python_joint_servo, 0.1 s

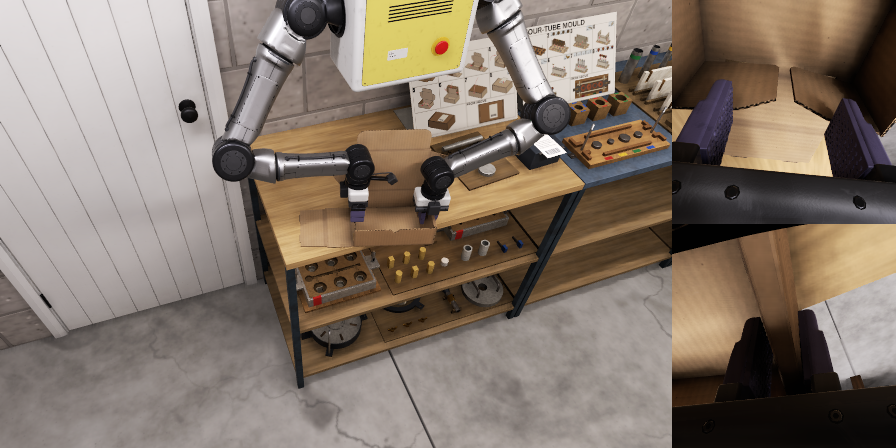R joints -40 26 -77 104 -35 -72 104, -185 -65 40, 0 1 -100, -28 -96 -1, 23. L joints -18 41 -97 123 -23 -84 -9, -119 138 83, -1 0 -100, -96 29 1, 70. Torso joints 756. Base. Camera -1050 548 1153, 62 -23 -75, -34 -94 1
right.servo_j([-0.693, 0.456, -1.348, 1.819, -0.609, -1.265, 1.810])
right.gripper.move(0.023)
left.servo_j([-0.323, 0.709, -1.689, 2.139, -0.395, -1.472, -0.155])
left.gripper.move(0.070)
torso.move(0.756)
base.move(0.000, 0.000, 0.000)

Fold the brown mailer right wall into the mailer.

right.servo_j([-0.693, 0.459, -1.348, 1.823, -0.611, -1.274, 1.800])
right.gripper.move(0.008)
left.servo_j([-0.313, 0.706, -1.682, 2.120, -0.379, -1.456, -0.158])
left.gripper.move(0.072)
torso.move(0.755)
